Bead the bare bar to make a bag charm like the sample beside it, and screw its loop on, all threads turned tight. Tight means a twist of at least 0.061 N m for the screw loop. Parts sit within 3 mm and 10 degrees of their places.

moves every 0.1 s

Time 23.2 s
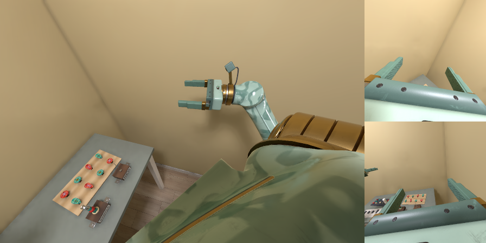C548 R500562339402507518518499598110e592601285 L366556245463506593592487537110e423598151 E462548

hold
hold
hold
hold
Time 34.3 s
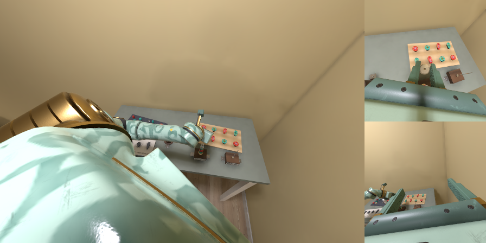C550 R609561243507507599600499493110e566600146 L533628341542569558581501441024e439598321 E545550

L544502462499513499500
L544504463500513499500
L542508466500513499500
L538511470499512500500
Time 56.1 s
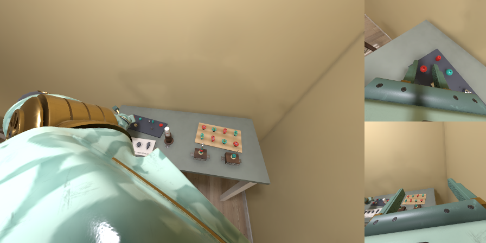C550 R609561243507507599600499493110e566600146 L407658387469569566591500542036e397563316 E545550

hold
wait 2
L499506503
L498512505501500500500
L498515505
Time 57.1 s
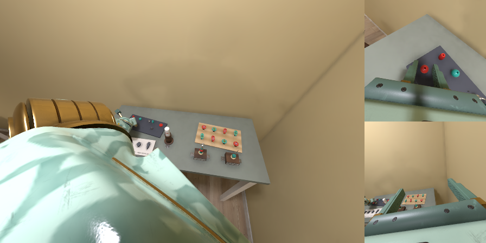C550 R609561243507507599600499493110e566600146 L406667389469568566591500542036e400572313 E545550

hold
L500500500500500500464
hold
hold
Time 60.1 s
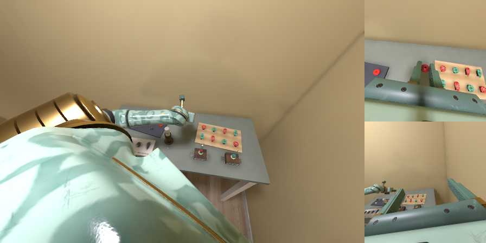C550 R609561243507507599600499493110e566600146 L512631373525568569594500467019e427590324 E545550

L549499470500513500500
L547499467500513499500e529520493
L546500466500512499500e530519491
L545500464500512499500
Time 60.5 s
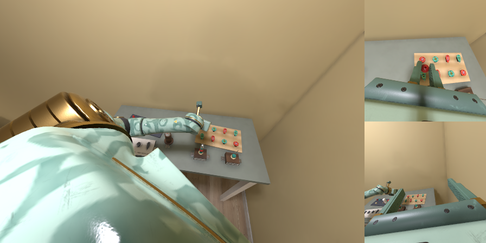C550 R609561243507507599600499493110e566600146 L533631359537568563586500450019e440598322 E545550

L545499463500512499500
L544500463499512500500
L544500463500512500500
L544501463500512500500
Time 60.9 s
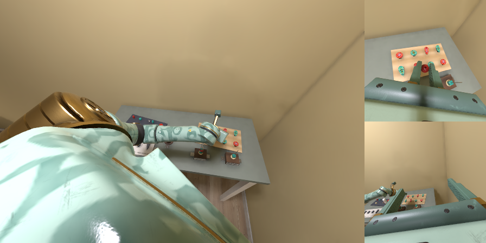C550 R609561243507507599600499493110e566600146 L552632343547568556576500435019e454603319 E545550

L544503464500511499500
L543506468499511499500
L539509473499511500500
L529508481499508500500
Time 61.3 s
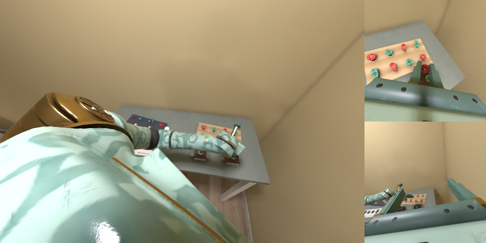C550 R609561243507507599600499493110e566600146 L571634330556568547565500424019e469605316 E545550

L519506489500505499500
L509503495
L502501499500501500500
hold
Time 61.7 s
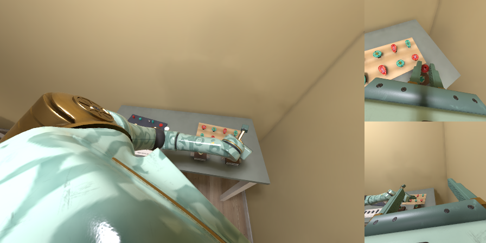C550 R609561243507507599600499493110e566600146 L576636327558568545561500421019e473605315 E545550

hold
hold
L497500496
L495502493
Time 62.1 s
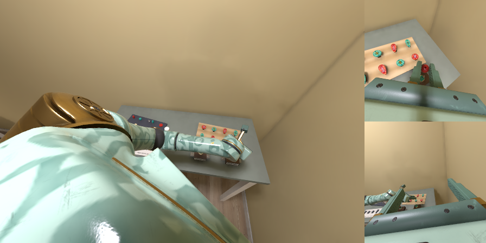C550 R609561243507507599600499493110e566600146 L575636325558568545561500421019e472605314 E545550

L494503491
L494503492
L496502495
L499503498
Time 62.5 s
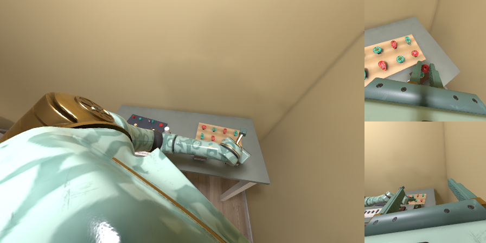C550 R609561243507507599600499493110e566600146 L574637323558568545561500421019e471606313 E545550

hold
hold
hold
L499502500
L499504500
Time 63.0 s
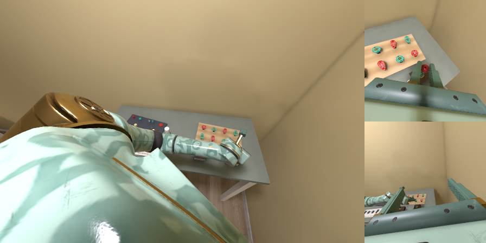C550 R609561243507507599600499493110e566600146 L574638323558568545561500421019e471606313 E545550

L499507500
L500511500
L500519500
L500524500
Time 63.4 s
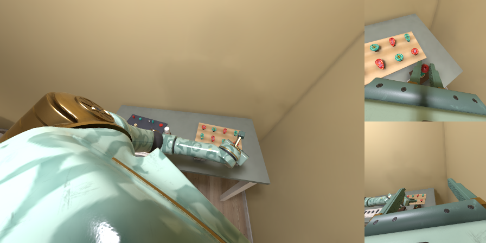C550 R609561243507507599600499493110e566600146 L574643323558568545561500421019e470606313 E545550

L500525499
L500522499
L499516499
L499509500500500500516
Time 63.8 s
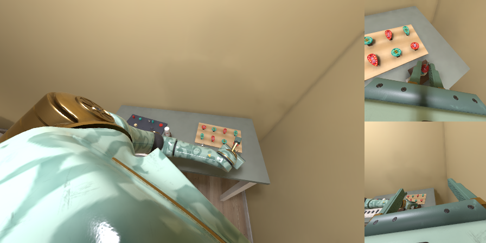C550 R609561243507507599600499493110e566600146 L574653323558568545561500421019e471607311 E545550

L500504500
hold
hold
hold
hold
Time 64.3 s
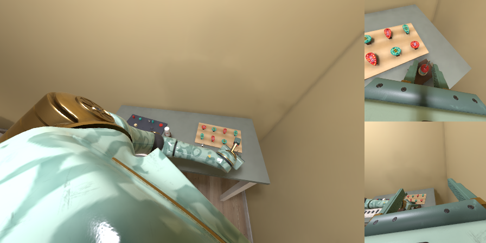C550 R609561243507507599600499493110e566600146 L574654323558568545561500421035e471607311 E545550

L500491500
L500482501
L501468502
L500457503500499500500
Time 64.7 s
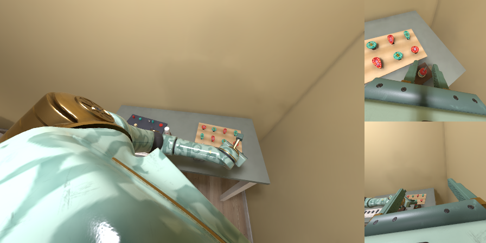C550 R609561243507507599600499493110e566600146 L574641324558568545561500421035e471606313 E545550

L494451509500497500500
L485454516500493500500e495500502
L473469528500489500500e487501501
L465486539500485501500
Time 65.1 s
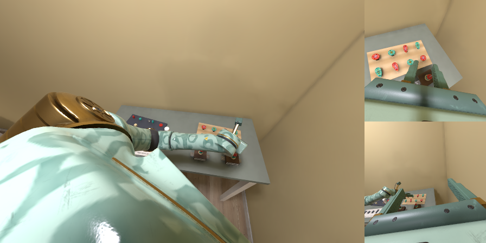C550 R609561243507507599600499493110e566600146 L566628332552568551570500429035e468606314 E545550

L462496546500483501500
L462500548500482500500
L463500548500481500500
L463500547500481501500
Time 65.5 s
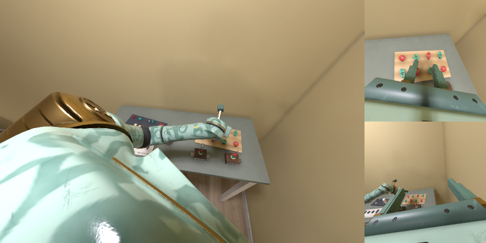C550 R609561243507507599600499493110e566600146 L550627352537569563586499450035e459605317 E545550

L463500545500481501500
L462501541501481501500
L463500537501480501500
L463499532500480500500
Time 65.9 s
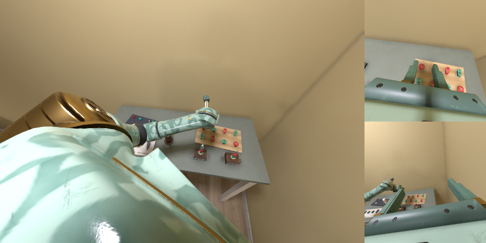C550 R609561243507507599600499493110e566600146 L532627371515569571598500480035e454604318 E545550

L463500527500480500500
L463500523500480500497
L464500520500480501500
L464500517500481501500
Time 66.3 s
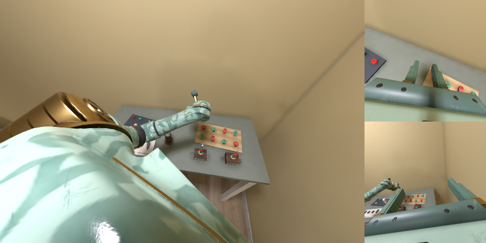C550 R609561243507507599600499493110e566600146 L518627379496569572600500505032e453605316 E545550

L463500513500481501500
L463500511500480500500
L463500508500480500500
L463499506501480501500
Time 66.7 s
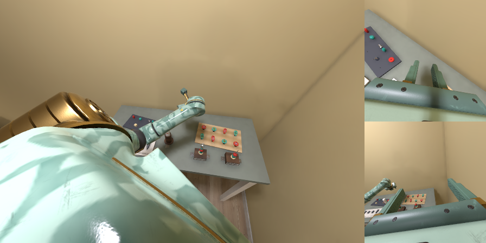C550 R609561243507507599600499493110e566600146 L502627384476569568594500533032e453607313 E545550

L464499505501481501500
L464500504500481501500
L464500503500480500500
L464499502500480500500
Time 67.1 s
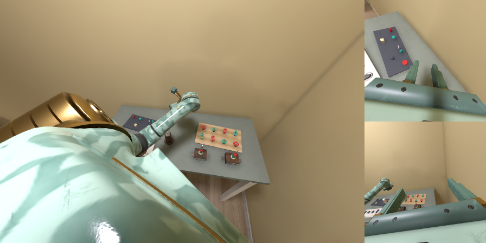C550 R609561243507507599600499493110e566600146 L486627386458569558581500559032e455609309 E545550

L465499501500481501500
L465500501500481501500
L466503501500480500500
L466507502500480500500
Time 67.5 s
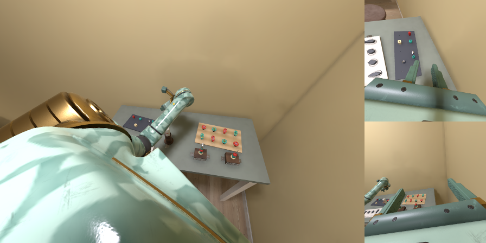C550 R609561243507507599600499493110e566600146 L471628386443570543560500580032e458610308 E545550

L467515502500481500500
L468523502501481501500
L469534503501482501500
L471542504500483500500
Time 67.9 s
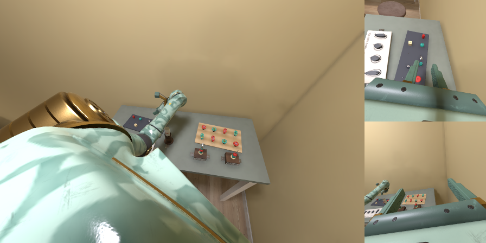C550 R609561243507507599600499493110e566600146 L456643388432569523533500594032e458608311 E545550

L475545505500484500500
L480542504500487500500
L486531504500491499500
L492520503500494499500
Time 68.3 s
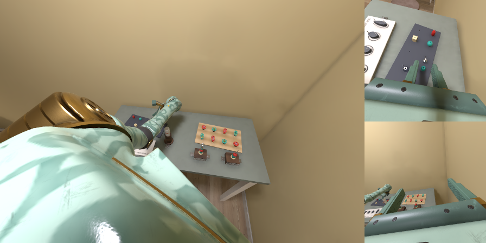C550 R609561243507507599600499493110e566600146 L449656389429569513518501598032e459605316 E545550

L496510501
hold
hold
hold
hold
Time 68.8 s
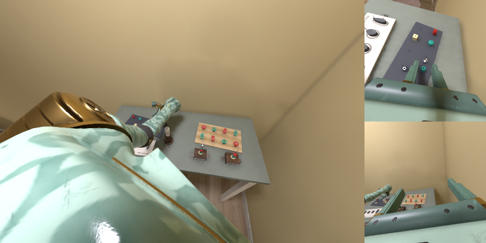C550 R609561243507507599600499493110e566600146 L449658390429569512517501599032e460604318 E545550

L498505501501500500500
L496511501
L496515500
L497515500
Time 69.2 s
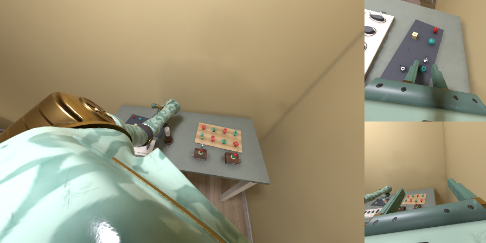C550 R609561243507507599600499493110e566600146 L448662390429569512517500599032e460604319 E545550

L499512500
L500508500
hold
L500501500
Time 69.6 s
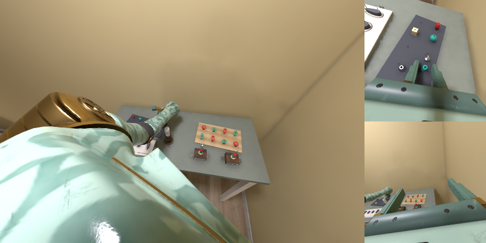C550 R609561243507507599600499493110e566600146 L448666390429569512517500599032e460603320 E545550

L500500500500500500468
hold
hold
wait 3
L500494499
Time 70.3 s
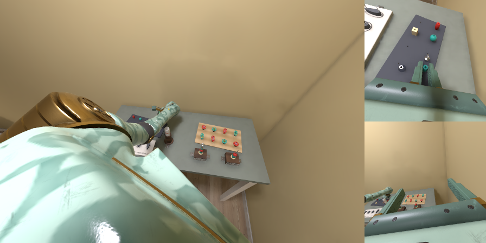C550 R609561243507507599600499493110e566600146 L448666390429569512517500599014e460603320 E545550

L500486499
L502474499500501500500
L505464499500502500500
L510456497500505500500
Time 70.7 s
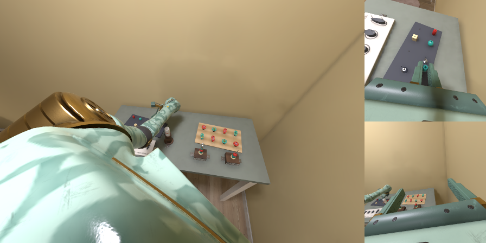C550 R609561243507507599600499493110e566600146 L449656390430570514519499598014e458605316 E545550

L516450495499508500500
L521448495500509501500e506506490
L524450496500510501500
L530455497500513501500
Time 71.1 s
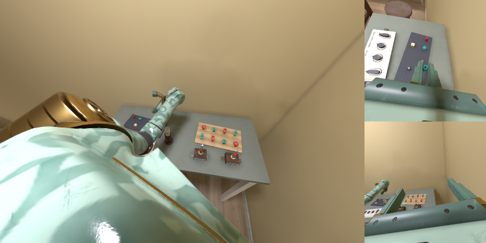C550 R609561243507507599600499493110e566600146 L457635388432570524532499595014e460608311 E545550

L537463497500516501500
L542475497500518501500
L544487498500519500500
L545495499500519499500
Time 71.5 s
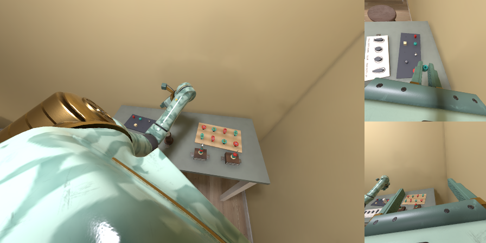C550 R609561243507507599600499493110e566600146 L474623386440569540555500583014e465609309 E545550

L545499499499519499500
L545500499499519500500
L545500498500519500500
L543500496500519499500
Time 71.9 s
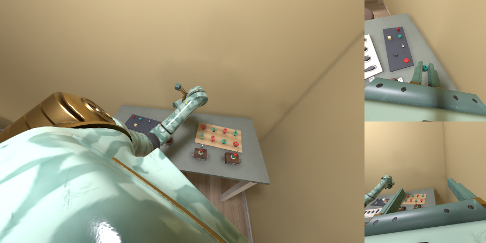C550 R609561243507507599600499493110e566600146 L493623386453569555576500565014e467608310 E545550

L542500494500519499500
L541500492500519499500
L541500490500520499500e497496507
L539500488500520500500
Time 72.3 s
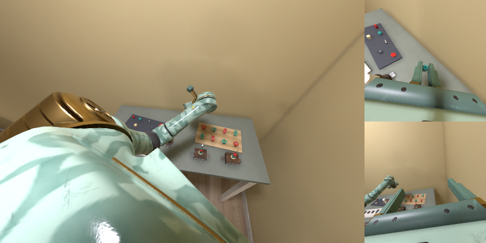C550 R609561243507507599600499493110e566600146 L511623382471569566591500541014e467607312 E545550

L538500485500519500500
L537500483500519499500
L536500480499519499500
L534500477499519499500
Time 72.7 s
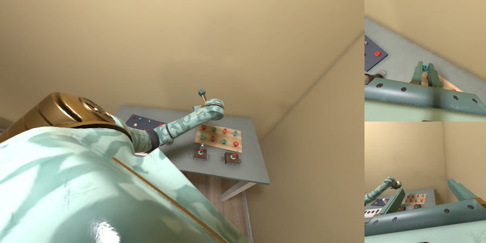C550 R609562243507507599600499493110e566600146 L528623375490569572599500513014e467607313 E545550

L532500475500519500500
L531499473500519500500
L531499471500519500500
L530500469500519499500
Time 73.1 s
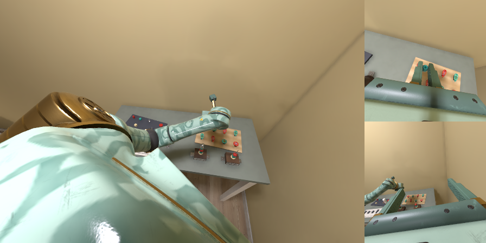C550 R609562243507507599600499493110e566600146 L541623363510569572599500485014e467606313 E545550

L529500468500519499500
L528500466499519500500
L528499465499520500500
L528500465500520499500
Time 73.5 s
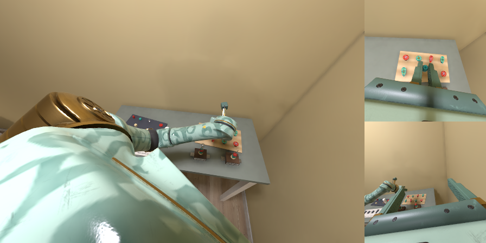C550 R609562243507507599600499493110e566600146 L554623349530569566591500458014e467606314 E545550

L528502466500519499500
L528509466499519500500
L528515467499519500500
L528521470500518500500
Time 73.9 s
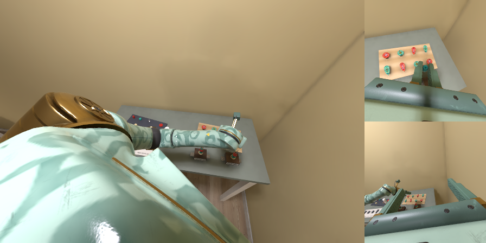C550 R609562243507507599600499493110e566600146 L566627334547569555575500434014e470605316 E545550

L526524475500516500500
L520520483499512499500
L513514490499508499500
L506507496500504500500
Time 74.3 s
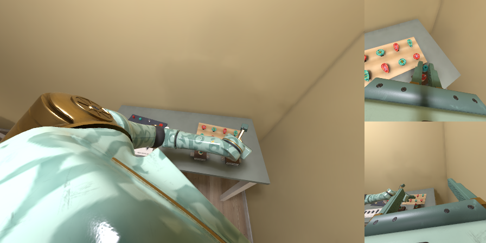C550 R609562243507507599600499493110e566600146 L575635326557569545562500422014e473603317 E545550

L502502498500502500500
hold
hold
hold
L498500498
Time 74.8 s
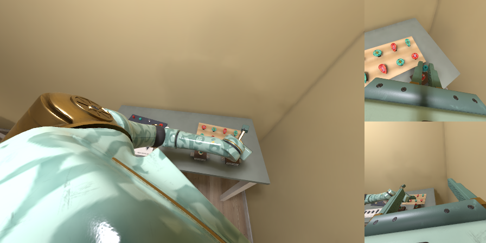C550 R609562243507507599600499493110e566600146 L576636326558569544561500420014e473603317 E545550

L496501495
L495502493
L495502493
L497502496
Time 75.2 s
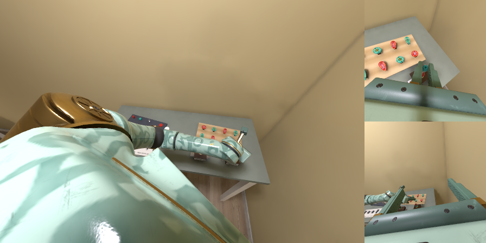C550 R609562243507507599600499493110e566600146 L574636323558569544561500420014e472604316 E545550

L499502499
L500502500
hold
hold
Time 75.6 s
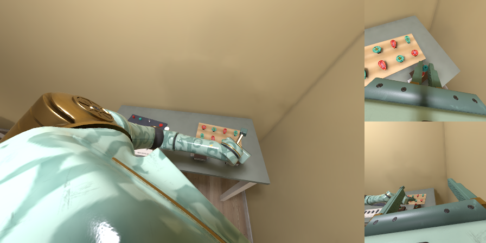C550 R609562243507507599600499493110e566600146 L574637323558569544561500421014e472604316 E545550

hold
L500502499
L500505499
L500509499
L500513500
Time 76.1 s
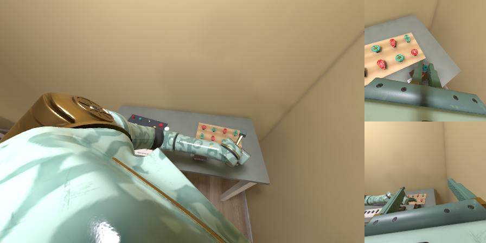C550 R609562243507507599600499493110e566600146 L574639323557569544561500421014e472605316 E545550

L500518500
L500521500
L500517500
L499511499500500500516
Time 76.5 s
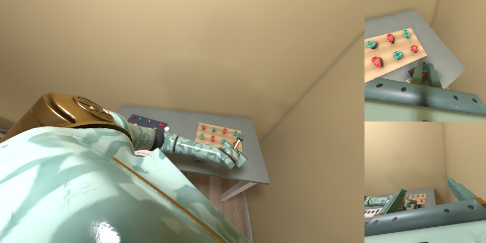C550 R609562243507507599600499493110e566600146 L574647323557569544561500421014e472605315 E545550

hold
hold
hold
hold
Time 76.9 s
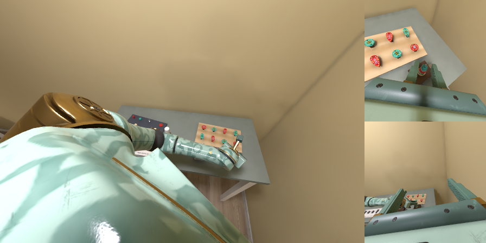C550 R609562243507507599600499493110e566600146 L574648322557569544561500421030e472605314 E545550

hold
L500492501
L500482501
L499468502
L496457505500499500500
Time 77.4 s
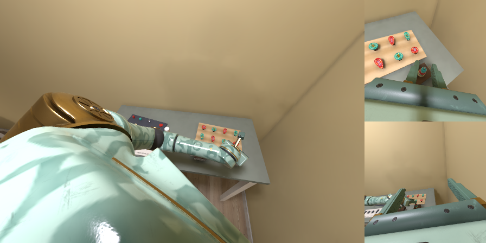C550 R609562243507507599600499493110e566600146 L573639323557569544561500421030e471604316 E545550

L484454510500496500500
L471459515500493500500
L458473520500490500500
L449486523500488500500
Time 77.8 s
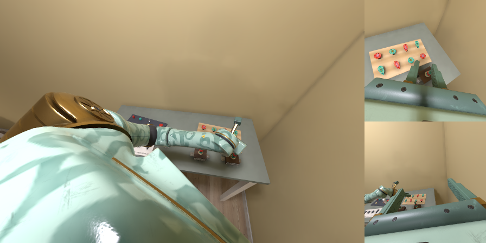C550 R609562243507507599600499493110e566600146 L562625329554569549568500426030e464604318 E545550

L446495524500488500500
L445499524500488501500
L444500523500488501500
L444501523500488501500
